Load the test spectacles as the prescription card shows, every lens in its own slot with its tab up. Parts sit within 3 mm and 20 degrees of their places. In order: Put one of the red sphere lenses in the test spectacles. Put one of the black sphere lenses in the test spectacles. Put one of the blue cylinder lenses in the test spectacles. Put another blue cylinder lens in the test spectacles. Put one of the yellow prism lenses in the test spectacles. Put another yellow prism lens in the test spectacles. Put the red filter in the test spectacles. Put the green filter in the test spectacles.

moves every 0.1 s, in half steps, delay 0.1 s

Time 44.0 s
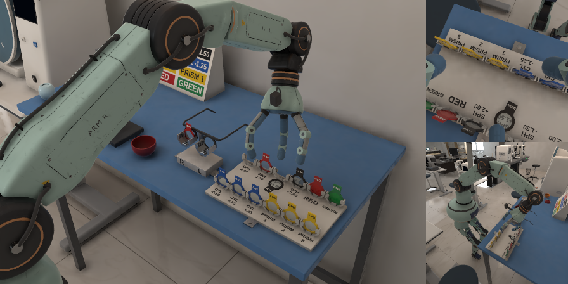C535 R532637440491587452436532570091t500442647i545526647m457525647e477556414

R498498512527514482500t500508500i490494496m510494493
R498498510527516482500t500508500i490494492m511494488
R498498510528516484500t500508500i489494487m511494489
R498498510529516485500t500511494i490494489m510495493
R500500509529516485500t500512491i491495493m509495497
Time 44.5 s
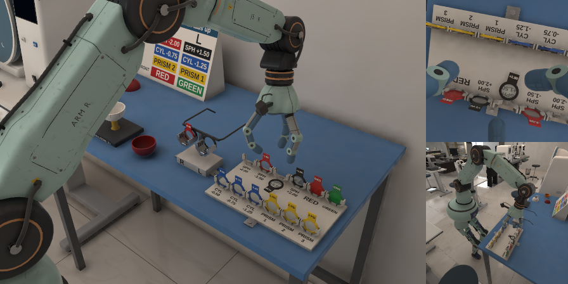C535 R531637444500597476452521585056t500455646i528516635m474515634e471543407

R500500509529516485500t500512489i492495498m505497499
R498500510529516487500t500512491i495497500m504498500
R498500510529516487500t500509494i496498500m502499500
R498500510528516490500t500507498m501499500
R498504510531516491500t500505500
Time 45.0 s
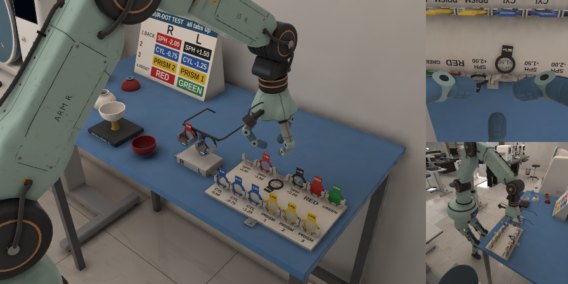C535 R531637448510599502467501595033t500473633i520512633m480512633e465534399

R499514507527514492500t500495502i498499499m501499499
R499530503515508495500t500497501i500499500m500500499
R499546503t500503499i501500500
R499558503i501500500
R500562500
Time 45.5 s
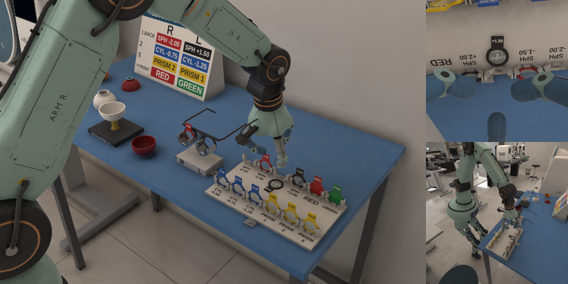C535 R531647449514598515474490596031t500475633i520511633m480511632e466534399

R499562498
R499552498m500500501
R500530500
hold
hold
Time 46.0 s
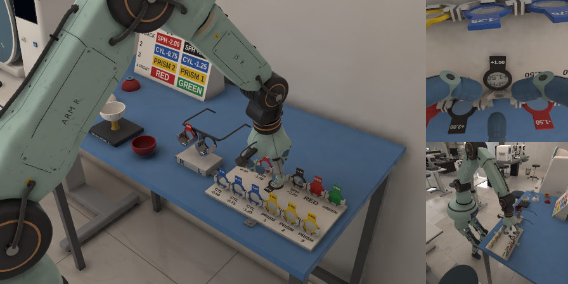C535 R531658449514598515473490596030t500477633i520511632m480512633e470539402

hold
hold
R501516502
R501532502
R502538504
R501536502
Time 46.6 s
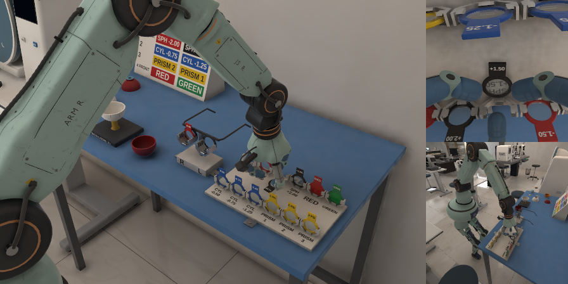C535 R531663449514598514473490596030t500477633i520511632m480512633e472541403

R500528500
R500520500
R500510500
hold
hold
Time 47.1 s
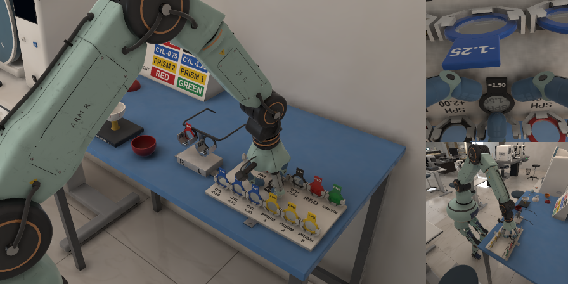C535 R531668450514598515473490596030t500477633i520511632m480512633e474544405

hold
R500502500
hold
R500502500
R500502500
R500504500
hold
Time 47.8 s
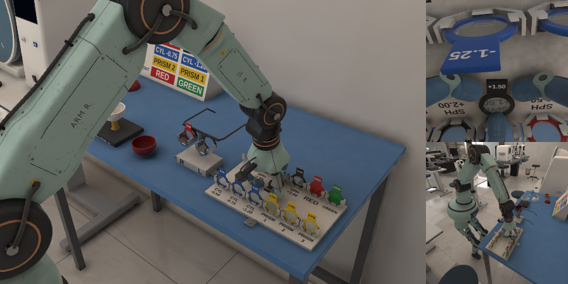C535 R531668450514598515473490596030t500477633i520511632m480512633e474544405

R500502500
R500504500
hold
R500502500
R500502500
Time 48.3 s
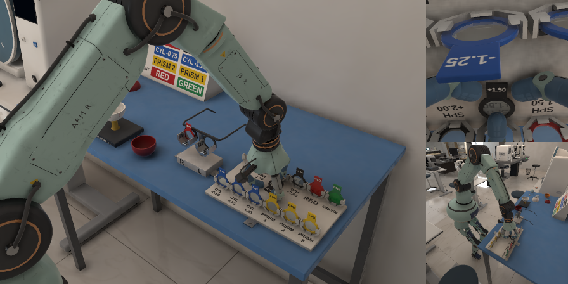C535 R531669450514598515473490596030t500477632i520511632m480512633e474545405

hold
R500504500
hold
R500500500
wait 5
Rt500505501i496498501m505497500
Rt500505500i496498500
Ri496498500m505497500
Rt500504500i495498500m505497500
Rt500499500i499500500m505497500
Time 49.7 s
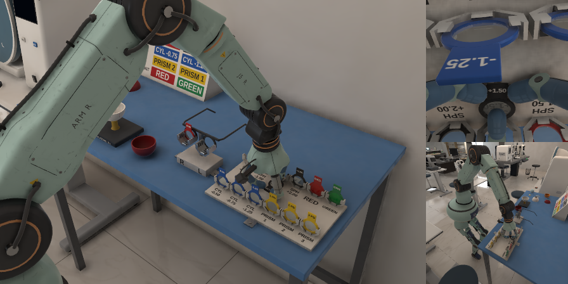C535 R531669449514598514473490596021t500481633i517510633m485509633e474545405

R501502502m505497500
Ri501499499m505497499
R500502500t500499500m505497500
Ri501500500m505497500
Rm504497500
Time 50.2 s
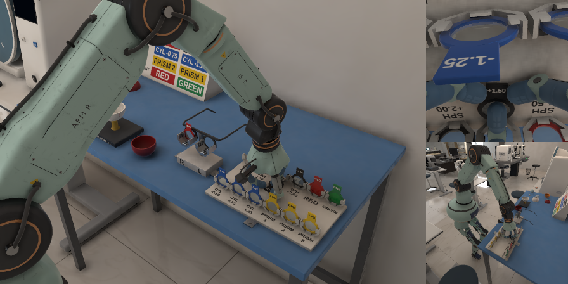C535 R531669450514598515473490596015t500481632i516509632m492504633e474545405

Rt500501500i499499499m501500499
R500504500t500504499i495497498m502499498
Rt500505498i494496497m504498497
R500502500
hold
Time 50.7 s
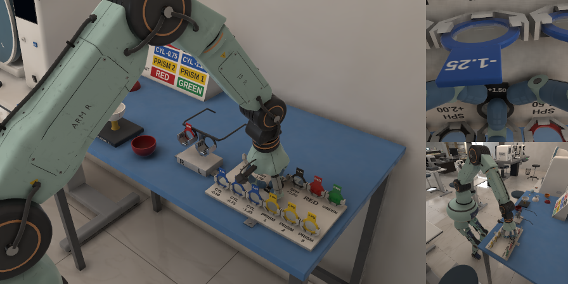C535 R531670449514598514473490596010t500482632i515510632m497502630e474545405

Ri496494497
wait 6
R501504502
Ri497493496
R501502502
hold
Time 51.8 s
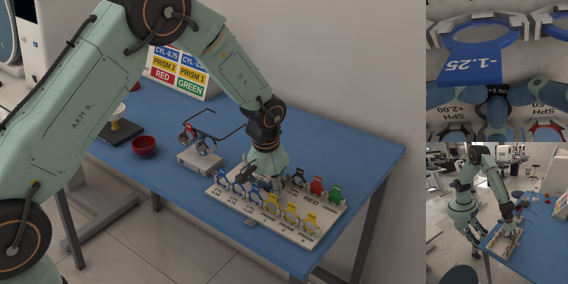C535 R531670449514598514473490596009t500482632i514511632m499501629e474545405

hold
R500498500
R500492500
R500486500i498493497m499501500
R500484500t500503499i499495499m497501502
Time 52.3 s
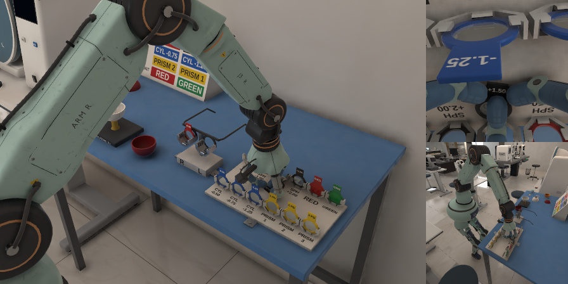C535 R531668450514598514473490596009t500481633i514510632m499501629e474544405

R500482500
R501478502t500503498i499496499m498501501
R501468502
R500462500
R500458500
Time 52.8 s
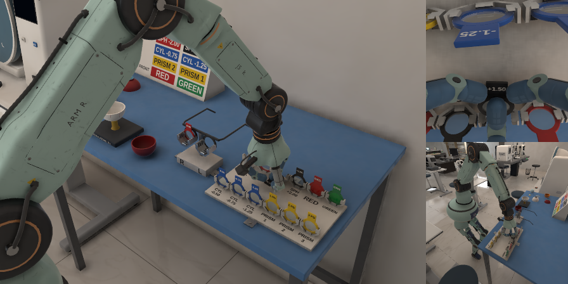C535 R531662450514598515473490596011t500481633i516509633m496502631e471540403

R500456500
R500456500
R500458500
R500474500
hold
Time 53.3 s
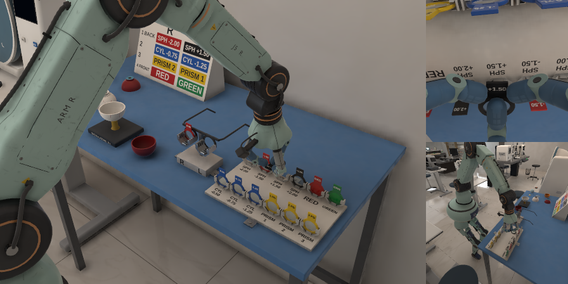C535 R531650450515598515473490596012t500482633i516509633m496502631e467535400

hold
hold
hold
B504500500
B516500500
